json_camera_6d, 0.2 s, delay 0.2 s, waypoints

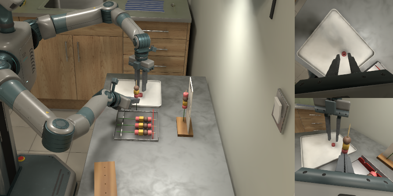R -54 12 1813, 54 3 84, 79 34 -52, 2. L -35 -54 1931, -3 86 51, 79 34 -52, 32. Base. Camera 1005, 3 -86 -51
{"right": {"position": [-0.054, 0.012, 1.813], "rotation": [0.296, -0.941, -0.162, 0.786, 0.336, -0.518], "gripper": 0.002}, "left": {"position": [-0.035, -0.054, 1.931], "rotation": [0.617, -0.388, 0.685, 0.786, 0.337, -0.518], "gripper": 0.032}, "base": [0.000, 0.000, 0.000]}

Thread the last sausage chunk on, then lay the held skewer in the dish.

{"right": {"position": [-0.054, 0.013, 1.813], "rotation": [0.301, -0.940, -0.161, 0.785, 0.340, -0.518], "gripper": 0.000}, "left": {"position": [-0.035, -0.021, 1.950], "rotation": [0.611, -0.391, 0.689, 0.791, 0.337, -0.511], "gripper": 0.032}, "base": [0.000, 0.001, 0.000]}
